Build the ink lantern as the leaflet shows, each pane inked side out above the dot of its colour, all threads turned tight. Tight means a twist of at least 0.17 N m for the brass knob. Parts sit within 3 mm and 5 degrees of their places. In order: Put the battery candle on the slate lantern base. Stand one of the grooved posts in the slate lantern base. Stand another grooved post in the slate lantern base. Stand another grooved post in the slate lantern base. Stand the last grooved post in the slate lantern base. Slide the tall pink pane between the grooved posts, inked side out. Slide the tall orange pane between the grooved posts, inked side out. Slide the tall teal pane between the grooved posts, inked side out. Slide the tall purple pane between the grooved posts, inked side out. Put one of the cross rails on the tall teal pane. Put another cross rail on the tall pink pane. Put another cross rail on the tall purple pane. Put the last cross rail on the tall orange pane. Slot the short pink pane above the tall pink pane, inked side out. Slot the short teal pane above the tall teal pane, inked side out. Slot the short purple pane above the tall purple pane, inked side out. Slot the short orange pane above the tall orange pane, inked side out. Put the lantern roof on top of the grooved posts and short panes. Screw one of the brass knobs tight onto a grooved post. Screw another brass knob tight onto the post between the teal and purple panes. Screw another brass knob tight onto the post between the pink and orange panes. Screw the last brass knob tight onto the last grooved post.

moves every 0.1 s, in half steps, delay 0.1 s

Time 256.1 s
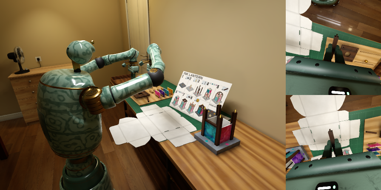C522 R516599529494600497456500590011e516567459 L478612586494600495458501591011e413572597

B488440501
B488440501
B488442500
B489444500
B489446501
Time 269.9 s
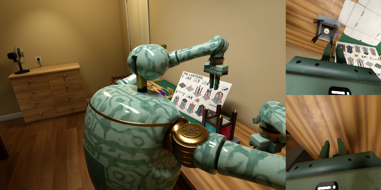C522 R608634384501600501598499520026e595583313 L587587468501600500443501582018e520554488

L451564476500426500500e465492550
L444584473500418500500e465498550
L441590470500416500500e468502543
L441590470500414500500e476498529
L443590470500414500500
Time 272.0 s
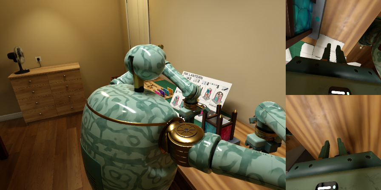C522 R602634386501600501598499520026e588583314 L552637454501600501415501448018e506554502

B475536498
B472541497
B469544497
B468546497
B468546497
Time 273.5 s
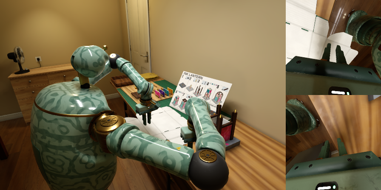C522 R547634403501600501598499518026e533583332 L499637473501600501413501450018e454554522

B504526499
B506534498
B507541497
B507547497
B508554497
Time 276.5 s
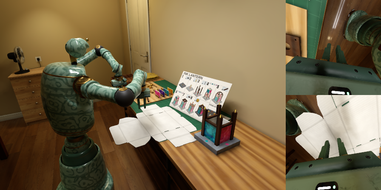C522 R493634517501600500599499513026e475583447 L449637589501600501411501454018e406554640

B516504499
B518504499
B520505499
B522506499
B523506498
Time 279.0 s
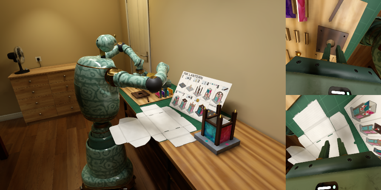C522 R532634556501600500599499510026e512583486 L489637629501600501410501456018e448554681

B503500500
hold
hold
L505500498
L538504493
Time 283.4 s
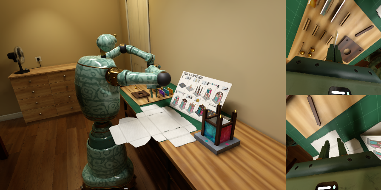C522 R514647591502600499600498509026e530586525 L512629650506600500442503418002e446553685

R453530582 L438448604500438500500e415466563
R462520560 L437448601498440499500e413480562
R477514538 L437448601498438499500e411486557
R490506517 L439448602498438499500e413490549
R496502505 L439448602499438497500e415498543
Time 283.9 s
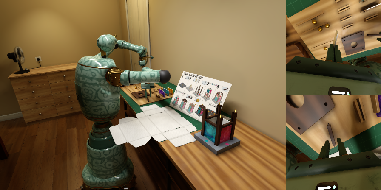C522 R504653608502600499600498508026e531589542 L497615677507600501495501400002e423547701

L441452598499440497500e421500535
L445456589498446499500e431506528
L458464569500458500500e448504518
L473476547500472500500
L486488522
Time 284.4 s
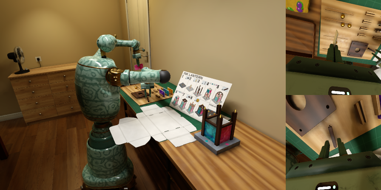C522 R504653608502600499600498508026e531589542 L483604701509600503542499409002e407548707

L495496506500496500500
hold
hold
R498518504501498498500
R497536507
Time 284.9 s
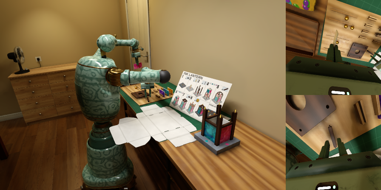C522 R504655608502600499600498509026e531590542 L483603702509600503543499410002e406548707

R498538505
R499528502
R500516500
hold
hold
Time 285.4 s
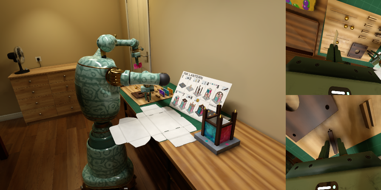C522 R504661609502600499600498509026e530595543 L483603702508600503543499410002e406548707

R498498499500498500474
hold
hold
hold
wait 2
R508468512502498501500
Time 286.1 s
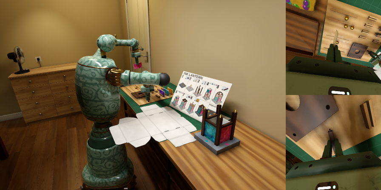C522 R504661609502600499599498510011e530595543 L483603702508600503543499410002e406548707

R517436530502494501500
R529414548502488501500
R536408562504484502500
R542402569504484502500
R543402571504484502500
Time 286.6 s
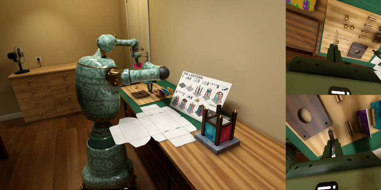C522 R512640622501600502598499520011e530582551 L483603702508600503543499410002e406548707

R540402572506484501500
R540404572506482501500
R541404571504482500500
R541404571504484500500
R540408568506484501500
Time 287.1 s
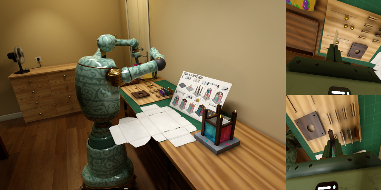C522 R524611643498600506593500537011e524570566 L483603702508600503543499410002e406548707

R538414563506486501500
R529434548504490500500
R517458530503492499500
R510480513
hold
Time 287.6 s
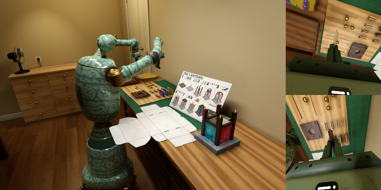C522 R529599652496600508590500545011e515564580 L483603702508600503543499410002e406548707

hold
hold
B498499500
B490495500
B478490500
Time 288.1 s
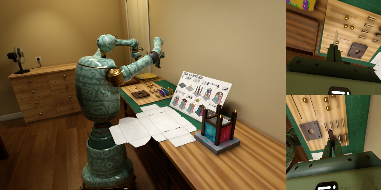C522 R529599651496600507590500544011e514564578 L482604701508600502543499410002e405548706

B467485500
B458481500
B450478500
R498500499 B445475500
B442474500
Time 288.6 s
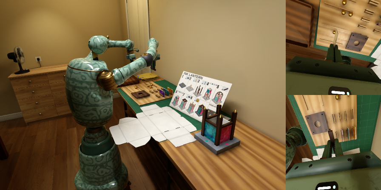C522 R514599629497600508590500544011e500564557 L467604679508600503543499410002e391548685

B440473499
B442474499
B447476500
B453479500
B462483500
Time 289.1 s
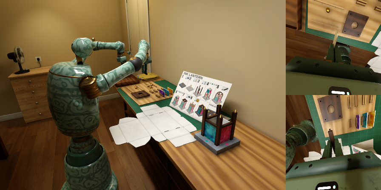C522 R496599603497600508590499544011e482564531 L449603653509600503543499410002e373548659

B471487500
B484492500
B494496500
B499495500
B500488500
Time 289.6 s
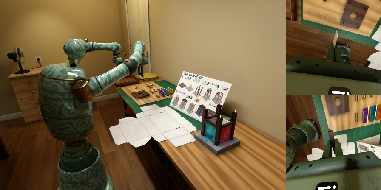C522 R492599595497600507590500544011e477564523 L445604645508600502543499410002e368548651

B499480500
L501494492502500501500 B498473499
B498466499
B498460500
B498454500
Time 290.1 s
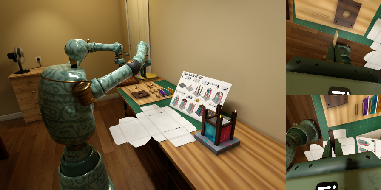C522 R499599581497600508590500544011e484564509 L452603631508600503543499410002e376548637

B497448500
L500498496 B496444499
B496439499
B496437499
B496434500
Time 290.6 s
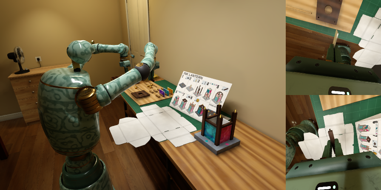C522 R513599554497600508590500544011e499564481 L467603604508600503543499410002e390548610

B496433499
L498498499 B496432499
B496433499
B496434500
B496436500
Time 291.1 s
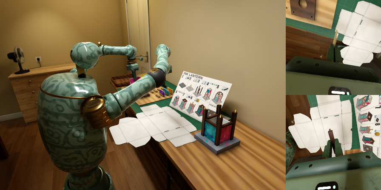C522 R530599521497600508590500544011e515564450 L484603572508600503543499410002e407548578

B496438499
B497443499
B497446499
B497452499
B497458500
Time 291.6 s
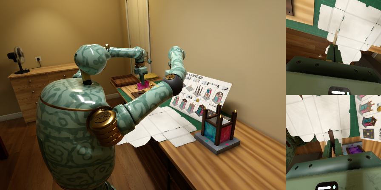C522 R544599494497600508590500543011e529564423 L498603545508600503542499409002e421548551

B498464500
B498471500
B498478499
B499485499
B500492500
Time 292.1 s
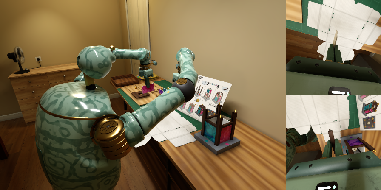C522 R551599481497600508590500543011e536564410 L504603532508600503542499409002e428548538

B501497500
B503498500
B505495500
B508492500
B510490500
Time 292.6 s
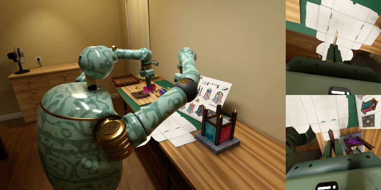C522 R554599480497600508590499543011e539564408 L507603531508600503542499409002e431548537

B512488500
B515485500
B517483500
B518481500
B519480500
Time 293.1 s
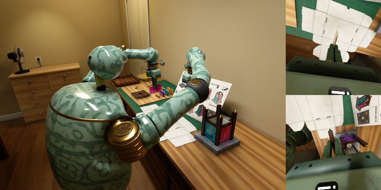C522 R565599477497600508590500543011e550564405 L519603528508600503542499409002e442548534

B520479501
B522478500
B522477500
B522477500
B522477500
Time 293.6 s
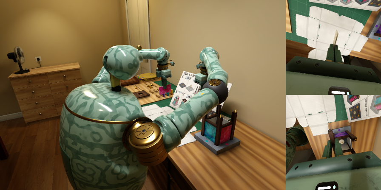C522 R583599473497600508590500543011e566564401 L536603523508600503542499409002e458548530

B522478500
B521479500
B520479500
B519480500
B517483500
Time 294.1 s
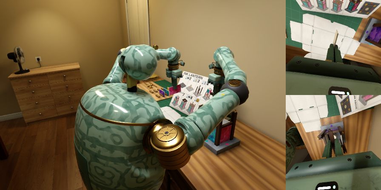C522 R598599468497600508590500543011e581564397 L551603519508600503542499409002e473548526

B515484500
B513486500
B511488500
B509491500
R498498499 B507494500
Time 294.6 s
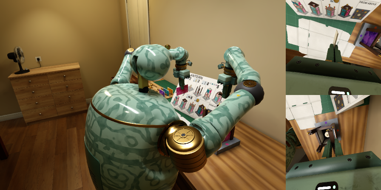C522 R606599466497600508590500543011e590564394 L559603517508600503542499409002e482548523

B504496500
hold
hold
hold
hold
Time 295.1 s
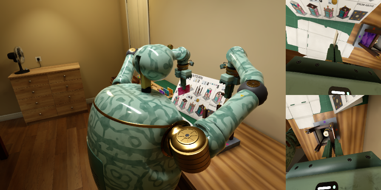C522 R607599466497600508590500543011e591564394 L560603517508600503542499409002e484548523

hold
hold
hold
hold
R498536495
R498568490
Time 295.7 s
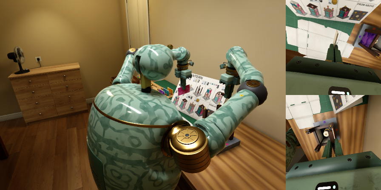C522 R607602466497600508590499543011e593565393 L560603517508600503542499409002e484548523

R497564492
R498536495
R496516498
R498504499
hold
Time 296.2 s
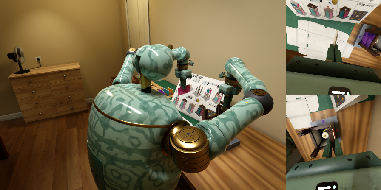C522 R606611465497600508590500543011e596571391 L560603517508600503542499409002e484548523

hold
hold
R498502499
R501506498
R501508498
R501510498
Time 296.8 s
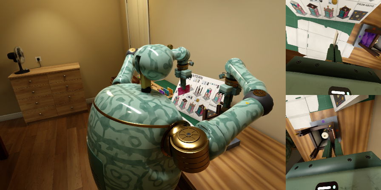C522 R607613465497600508590500543011e596572390 L560603517508600503542499409002e484548523

R499508497
R500506496
R500506496
R499508497
hold
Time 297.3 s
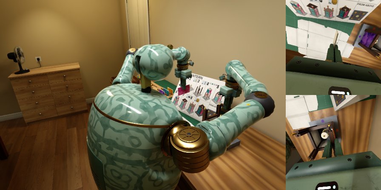C522 R607615464497600508590500543011e597574390 L560603517508600503542499409002e484548523

R500500500
hold
hold
R497504501493498497500
R497512501487498494500
R497530501489500495500
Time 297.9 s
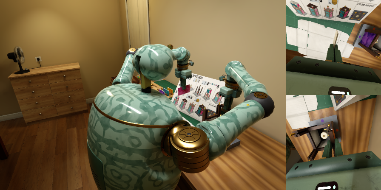C522 R607616464498600504590500544011e595573392 L560603516508600503542499409002e484548523

R497548501494500495500
R501558498
R498556499500500500500
R498540499
R498520499
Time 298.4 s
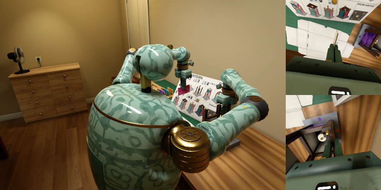C522 R607629465500600500590500544011e595581393 L560603517508600503542499409002e484548523

R501506498
hold
R498500499
hold
R498498499500500500513
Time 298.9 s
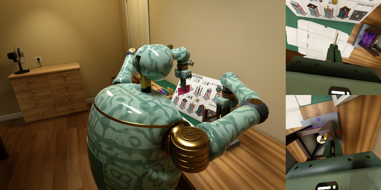C522 R607631465500600500590500544011e595581393 L560603517508600503542499409002e484548523

hold
hold
hold
R500494500 L500496496
R500464500 L511478481
R501430498 L523462458e528482482
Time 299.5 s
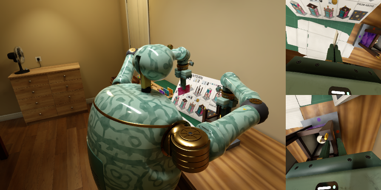C522 R607628465500600500590500544024e595580393 L561602515508600503542499409002e485547522

R501402494 L538468429e547486477
R502396490500500500494 L551488409
R510416472 L559500397
R519448447 L561504392
R531486415498498499500 L562502390
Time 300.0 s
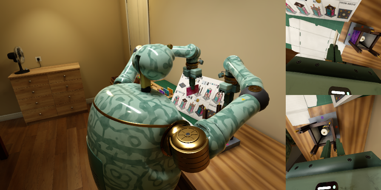C522 R608607461500600500590499544018e595567389 L573598495507600503542500409002e501542512

R537514392 L563502388
R541528383500498500500 L562504390
R541532383500498500500 L562504390
R541534383 L562504390501500498500e574518423
R539532382497498501500 L560504395e573538430
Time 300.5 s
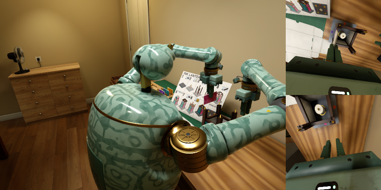C522 R619611432502600501589498545018e606572359 L589599465507600503542500409002e522543492

R541532383497496501500 L552510412e563542436
R541532383498496499500 L540514430499500497500e547536449
R539532388 L523514458e527528473
R536528395498498499500 L511512481
R526522422
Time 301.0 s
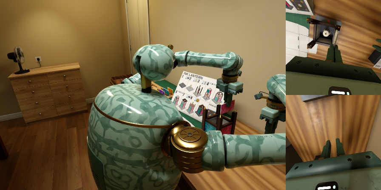C522 R630620400502600500588498548018e604580333 L600603446508600503543499409002e533551481

R516514448
R506506476 L497500501
hold
hold
hold
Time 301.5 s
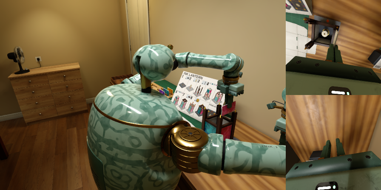C522 R633622393502600500588498548018e603582328 L600603446508600503542499409002e533551481

hold
L499502502
L499506502501500498500
L499508502
L498508499
L496508498
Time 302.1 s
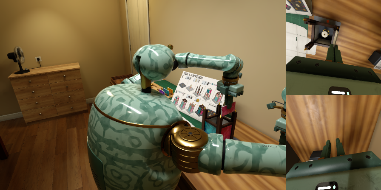C522 R633622393502600499588499548018e603582328 L600605447509600503542499409002e533552482

L495506498
L496506498
L498508499
hold
hold
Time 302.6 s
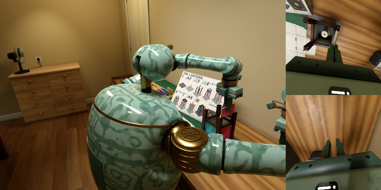C522 R633622393502600499588499548018e603582328 L600607446509600503542499409002e533553483

hold
L500502500498500505500
L504506502495500511500
L504524502495500511500
L502540501497500507500
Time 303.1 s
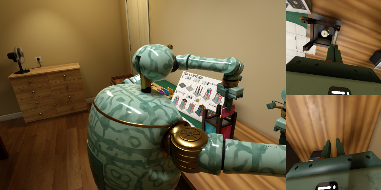C522 R633622393502600499588499548018e603582328 L600608447504600501543499410002e535556481

L500546500
L500544500
L498530499
L498516499
hold
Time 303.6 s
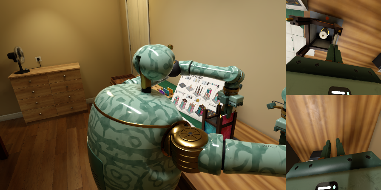C522 R633622393502600499588499548018e603582328 L601619447502600500542499409002e537561482

hold
hold
L500500500500500500513
hold
hold
